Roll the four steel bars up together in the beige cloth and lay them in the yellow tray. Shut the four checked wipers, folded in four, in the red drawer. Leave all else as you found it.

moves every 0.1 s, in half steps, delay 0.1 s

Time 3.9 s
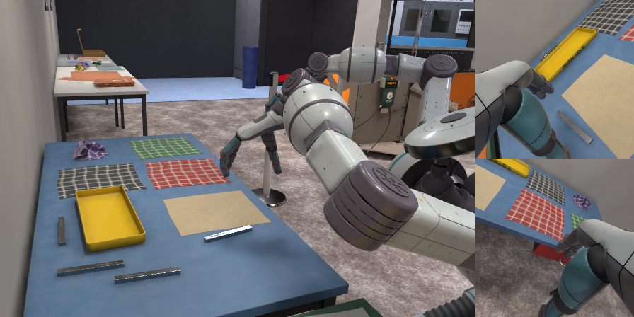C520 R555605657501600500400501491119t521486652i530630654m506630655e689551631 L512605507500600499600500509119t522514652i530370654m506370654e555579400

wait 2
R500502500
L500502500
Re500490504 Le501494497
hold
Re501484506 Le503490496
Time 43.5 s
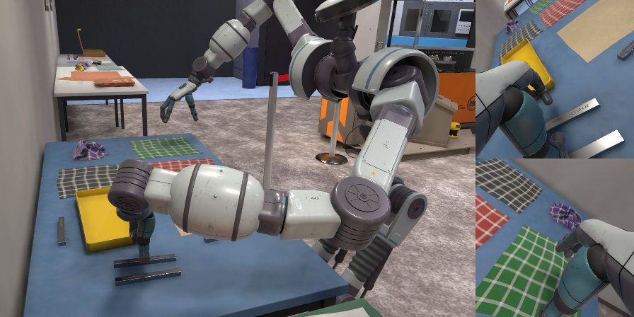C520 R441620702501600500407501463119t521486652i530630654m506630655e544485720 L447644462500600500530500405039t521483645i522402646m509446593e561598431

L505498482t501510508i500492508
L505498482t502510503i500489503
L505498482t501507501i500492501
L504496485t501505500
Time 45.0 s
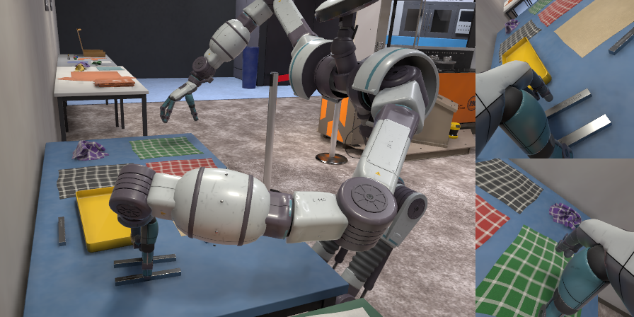C520 R441620702501600500407501463119t521486652i530630654m506630655e544485720 L449645456500600500529500404061t522498653i521386655m509446593e563598430

L501514497
L500514500
L500514500
L500514500
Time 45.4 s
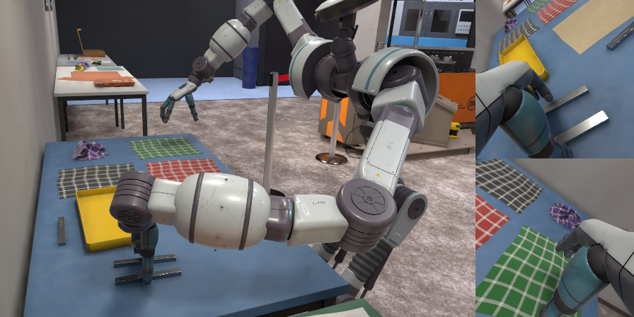C520 R441620702501600500407501463119t521486652i530630654m506630655e544485720 L449648455500600500529500404061t522498653i521387655m509446593e563599430

hold
L500502500
L500500500
hold
Lt500497500i500501500
Lt500494500i500504500
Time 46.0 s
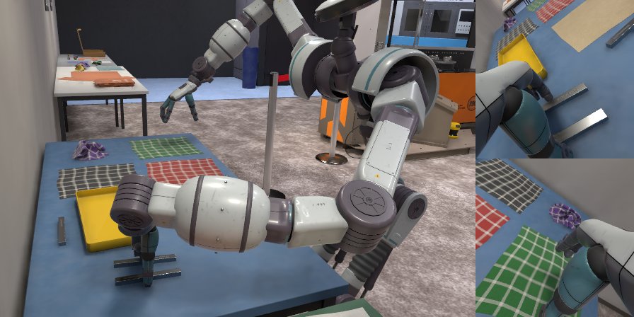C520 R441620702501600500407501463119t521486652i530630654m506630655e544485720 L449649455500600500529500404060t522497653i521387655m509446593e563600430

L500502500
Lt500498500i500501500
Lt500495501i501505501m500500498
Lt500488501i501512501m500501496
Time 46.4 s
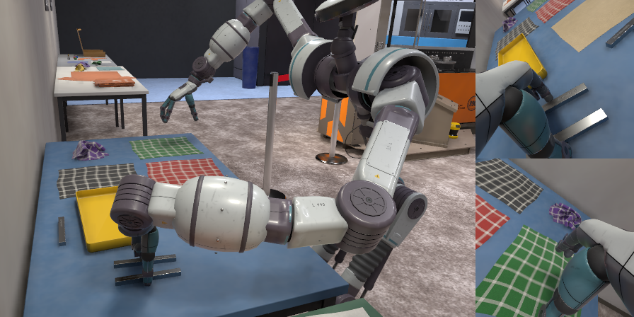C520 R441620702501600500407501463119t521486652i530630654m506630655e544485720 L449649456500600500529500404054t522492653i521389655m509446592e563600430

Lt500483500i501517501
Li501513500m500500496
Lt500507499i499493499m500499503
Lt500514499i499487498
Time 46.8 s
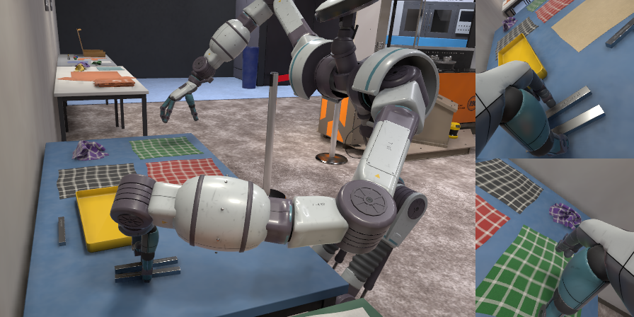C520 R441620702501600500407501463119t521486652i530630654m506630655e544485720 L450649455500600500529500404035t522480653i522403655m509446589e563600430

Lt500516499i499486498
Lt500505500i500495499
Li500501500m500500501
Lt500498501i500503501
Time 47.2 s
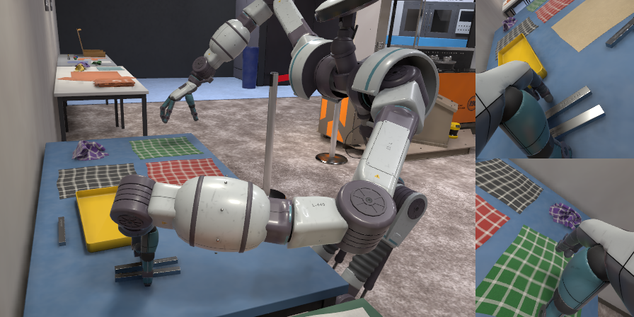C520 R441620702501600500407501463119t521486652i530630654m506630655e544485720 L449649455500600500529500404055t522493653i521391654m509445593e563600430

Lt500498500
hold
Lt500498500
Lt500498500i500502500
Lt500496499i500505497
Lt500495497
Lt500496497i500502499
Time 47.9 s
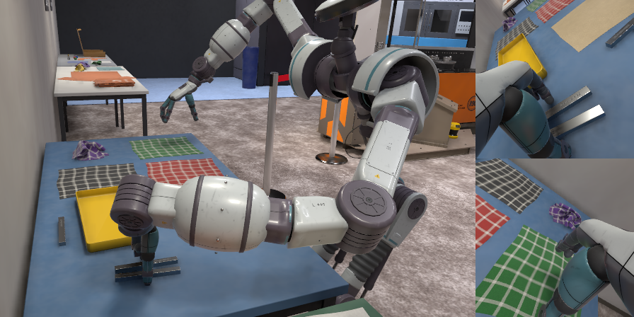C520 R441620702501600500407501463119t521486652i530630654m506630655e544485720 L449649455500600500529500404045t522487652i522398652m509445593e563600430

Lt500495501i500505500m500500499
Lt500501501i500501497m500501500
Lt500499499i500501500m500501500
Lt500495500i500505500m500500498
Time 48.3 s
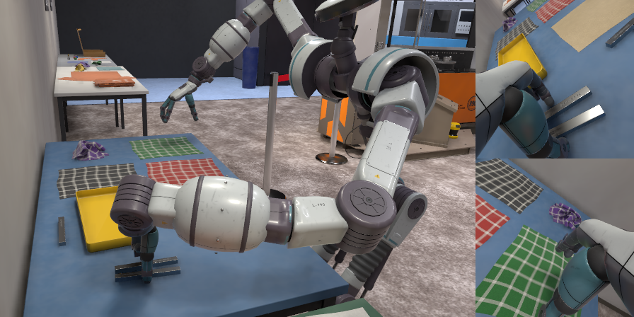C520 R441620702501600500407501463119t521486652i530630654m506630655e544485720 L449649455500600500529500404041t522485652i522401651m509446593e563600430

Lt500502500i500499499m500499500
Lt500499500i500500499
Lt501495501i501504500m500500498
Lt501487499i502512499m500501496
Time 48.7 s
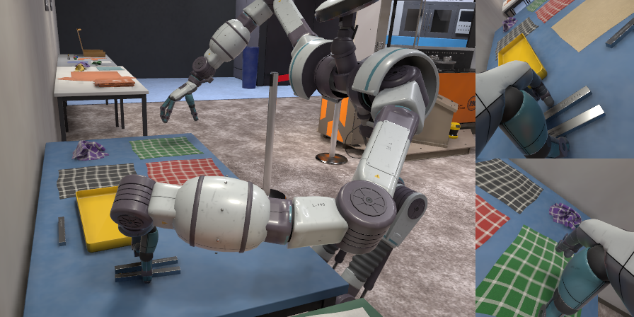C520 R441620702501600500407501463119t521486652i530630654m506630655e544485720 L449649455500600500529500404040t522484651i521401651m509445592e563600430

hold
Lt500493499m500500496
Li500501500m500500496
Lt500499500m500500496
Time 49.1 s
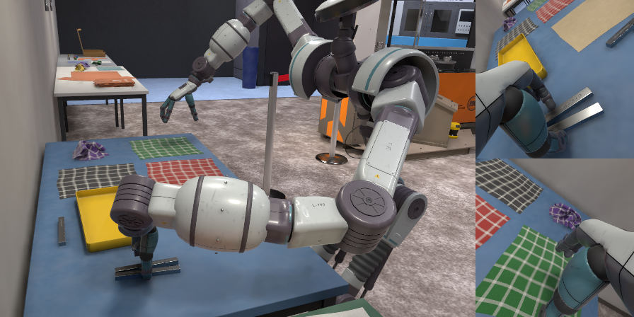C520 R441620702501600500407501463119t521486652i530630654m506630655e544485720 L449649455500600500529500404024t522473651i523412650m509446587e563600430

Lt500501500m500500496
Lm500500496
Lt500499500m500500496
Lt500503500i500497500m500499497
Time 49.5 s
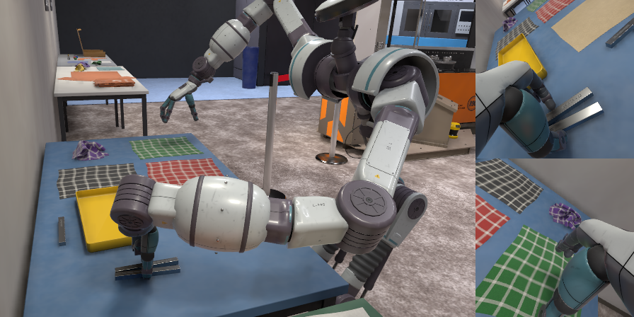C520 R441620702501600500407501463119t521486652i530630654m506630655e544485720 L449649455500600500529500404024t522473651i523411650m509446582e563600430

Lt500497500i500502500m500499498
L499500498t500496499i500504499m500498498
Lm500499499
L499500498
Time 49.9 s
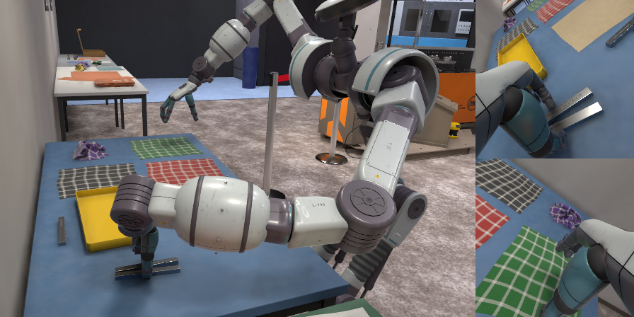C520 R441620702501600500407501463119t521486652i530630654m506630655e544485720 L449649455500600500529500404022t522471651i523413650m509444579e563600430

L499500498500498500500t500498500
hold
L499502498t500499500i500501500
L499502498t500505501i500497501m500500501
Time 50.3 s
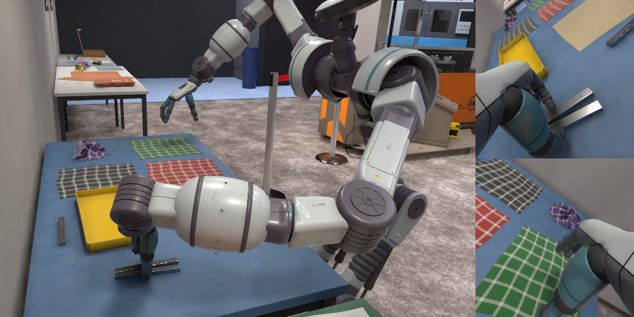C520 R441620702501600500407501463119t521486652i530630654m506630655e544485720 L449649455500600500530500405021t523470651i523413649m509444579e563600430

L499502498500498500500t499510501i499492501m500501502
L499500498t499510501i499491501m500501504
L499500498i499495500m500501504
Lt500501500i500499500
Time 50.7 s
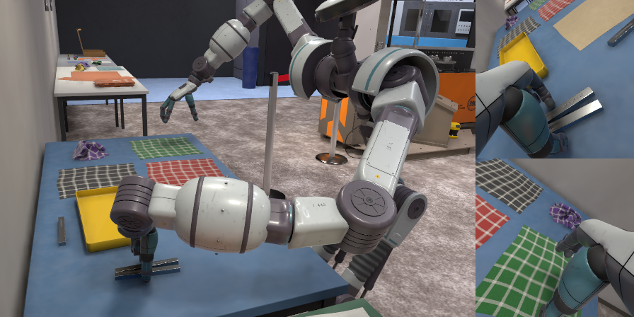C520 R441620702501600500407501463119t521486652i530630654m506630655e544485720 L449649454500600500531500405034t521479652i522405650m509445582e563600430

Lt500498500i500502500
Li500503500
Lt500497500i500503500
Lt501497500i501503500m500500499
Lt501496500i501503500
Lt501496499i501503499
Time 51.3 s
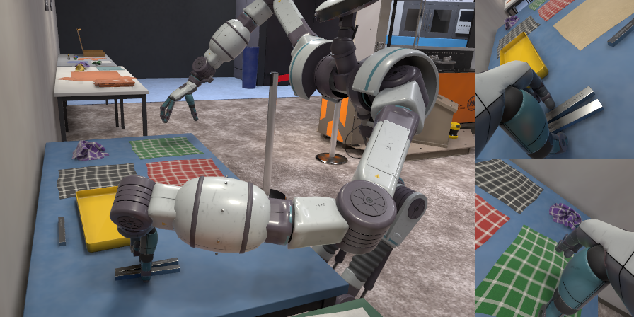C520 R441620702501600500407501463119t521486652i530630654m506630655e544485720 L449649455500600500531500405029t522476652i523409650m509445583e563600430

Lt500496499i500503499m500500498
Lt500497499i500503499m500499498
Lt500497500m500499498
Li500503500
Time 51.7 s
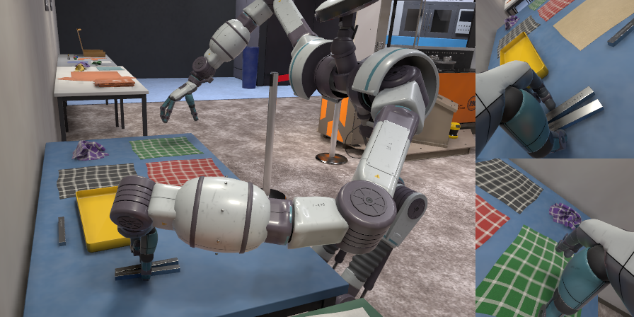C520 R441620702501600500407501463119t521486652i530630654m506630655e544485720 L449649455500600500531500405023t522472651i523412649m509445581e563600430

Li500502500m500500499
Lm500500499
hold
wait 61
L500494500t500503500i500499500m500500499
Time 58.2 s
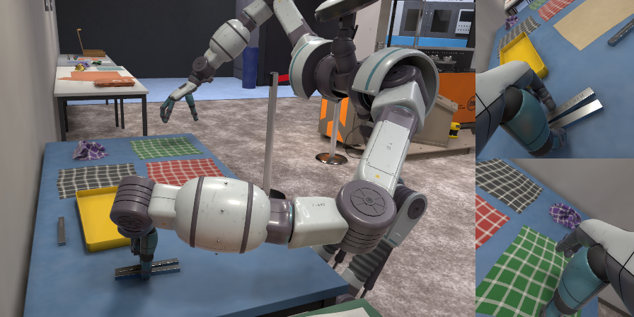C520 R441620702501600500407501463119t521486652i530630654m506630655e544485720 L449649455500600500531500405021t523470651i523413650m509444580e563600430

L500488500t500501500i500501500
L500486500t500499500
L500488500i500502500
L500492500t499516500i499486498m500501514
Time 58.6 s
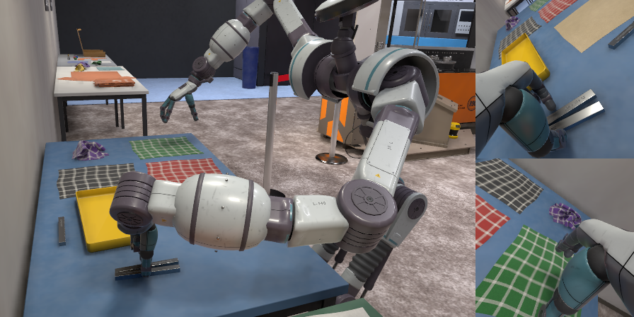C520 R441620702501600500407501463119t521486652i530630654m506630655e544485720 L449646455500600500531500405021t523470651i523414650m509444579e563599430

Lt499514496i500489493
Lt501506487i500492492
Lt502495483i501501492
Lt501496490i501504492m500500501
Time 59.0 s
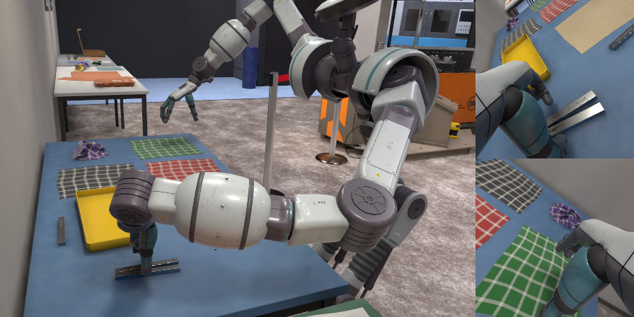C520 R441620702501600500407501463119t521486652i530630654m506630655e544485720 L449646455500600500531500405032t524477637i523405640m509445592e563599430

Lt500498494i501503494
Lt500499497
Lt502499498
Lt502500499
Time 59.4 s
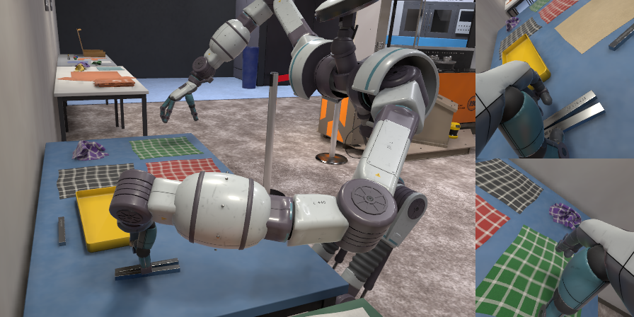C520 R441620702501600500407501463119t521486652i530630654m506630655e544485720 L449646455500600500531500405029t524476633i524407635m509446593e563599430

Lt500501500
Lt499500500
Lt499500500
L500502500
L502510499
L502518499
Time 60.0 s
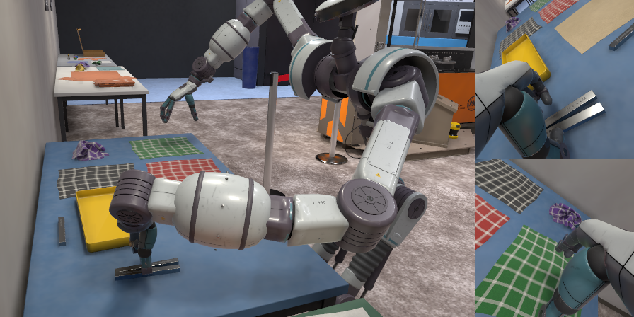C520 R441620702501600500407501463119t521486652i530630654m506630655e544485720 L449647455500600500531500405029t524476633i524407635m509446593e563599430

L502522499
L500522500
L500518500
L500514500e504500498
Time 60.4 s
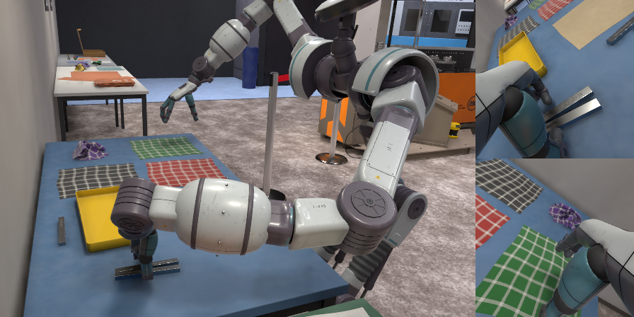C520 R441620702501600500407501463119t521486652i530630654m506630655e544485720 L449651454500600501531501405029t524476633i524407635m509446593e564601431

L500512500e504498498
L500512500
L500510500
L500512500
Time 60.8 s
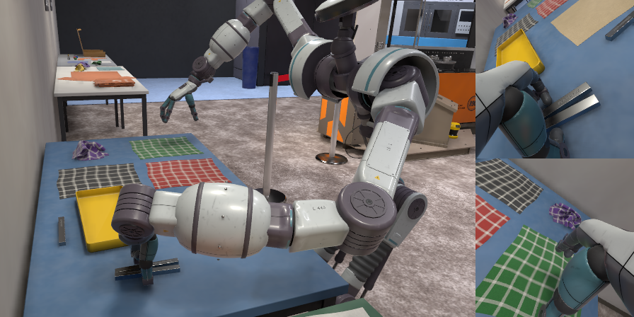C520 R441620702501600500407501463119t521486652i530630654m506630655e544485720 L449654454500600500531500405029t524476633i524407635m509446593e564601431

hold
hold
hold
Lt500497500i500503501
Lt500495500i501505501
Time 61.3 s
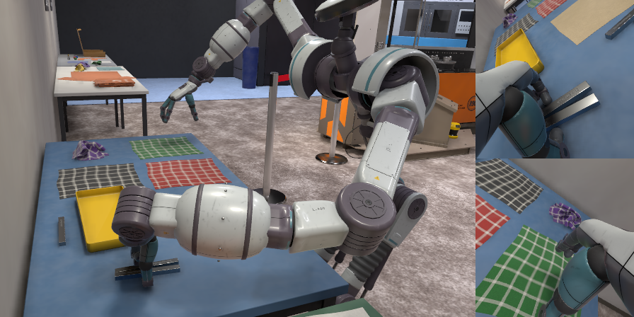C520 R441620702501600500407501463119t521486652i530630654m506630655e544485720 L449654455500600501531501405027t524475633i525409634m509446593e564601431

hold
Lt500496500i501504501
Lt500497500i500504501
Li500499500
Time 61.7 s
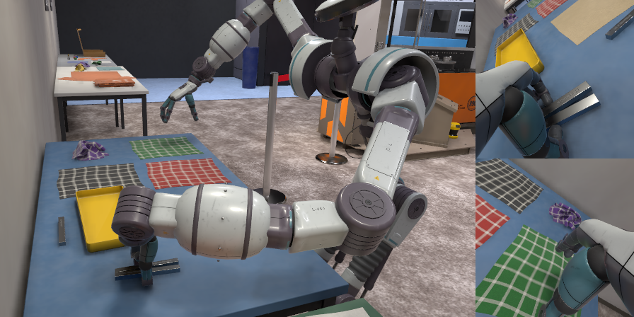C520 R441620702501600500407501463119t521486652i530630654m506630655e544485720 L449654455500600501531501405021t524470633i525413635m509446593e564602431

Lt500498500
Lt500497500
hold
Lt499497500i499499501
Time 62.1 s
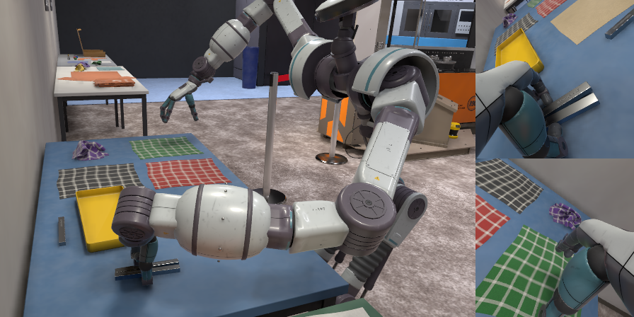C520 R441620702501600500407501463119t521486652i530630654m506630655e543485720 L449654454500600501531501405019t525468633i525411634m509446593e564601431

hold
Lt500497499i500504500m500500499
Lt501493497i501510498m500501496
Lt502488495i502514495
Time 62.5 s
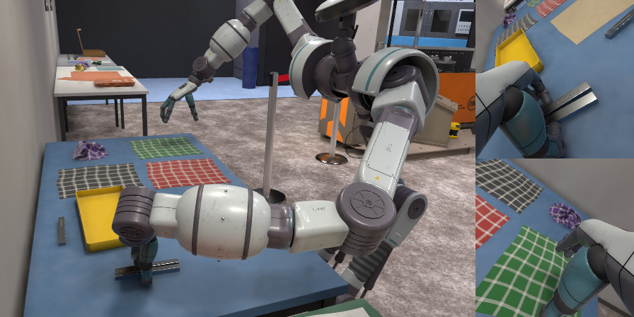C520 R441620702501600500407501463119t521486652i530630654m506630655e544485720 L449655455500600501531501405013t524464632i526416633m509446590e564602431

Li502511496m500500496
Lt501488496i502511497m500500496
Lm500500496
Lt501488496i502512496m500500496
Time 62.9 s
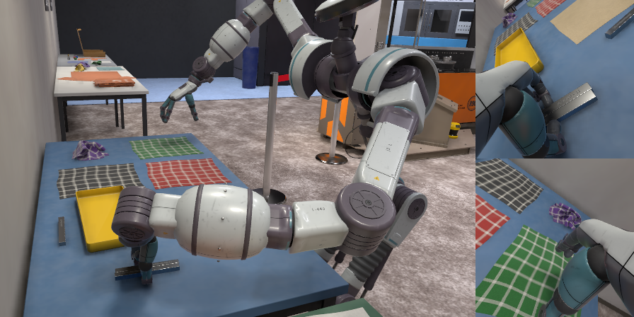C520 R441620702501600500407501463119t521486652i530630654m506630655e544485720 L449654454500600500531500405011t525463632i526416634m509446586e564601431

Li502513496m500500496
Lt501488495m500500496
Lm500500496
Li502513495m500499497
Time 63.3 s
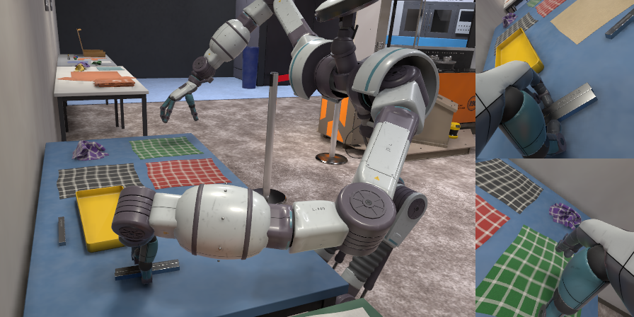C520 R441620702501600500407501463119t521486652i530630654m506630655e544485720 L449654454500600500531500405011t525463632i526416634m509446581e564601431

hold
Lm500498499
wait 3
L500498500
L500494500
L500492500
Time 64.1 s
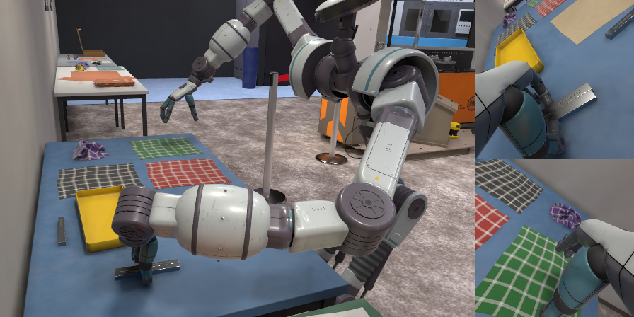C520 R441620702501600500407501463119t521486652i530630654m506630655e544485720 L449654454500600500531500405012t525463633i526416634m509444579e564601431

Li502513495
hold
L500496500
L500500500
hold
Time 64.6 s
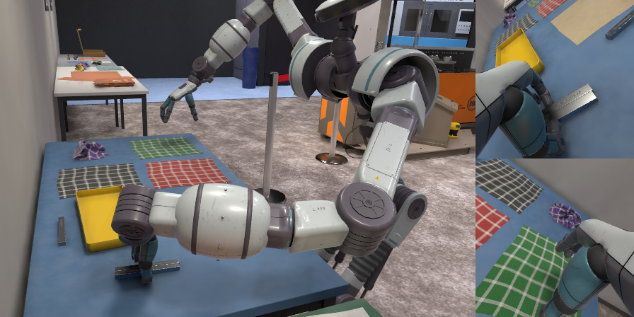C520 R441620702501600500407501463119t521486652i530630654m506630655e544485720 L449654454500600500531500405012t524463633i526416634m509444579e564601431

hold
hold
hold
hold
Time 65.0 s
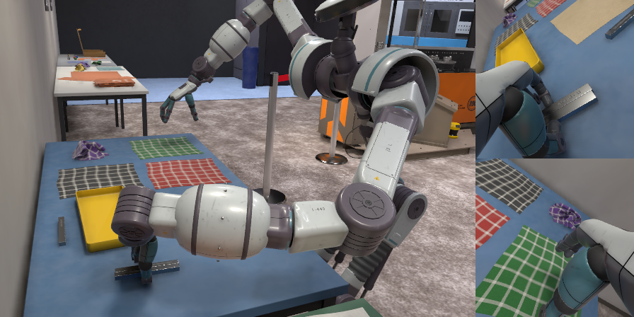C520 R441620702501600500407501463119t521486652i530630654m506630655e544485720 L449654454500600500531500405012t524463633i526416634m509444579e564601431

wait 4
Lt502487495
hold
hold
hold
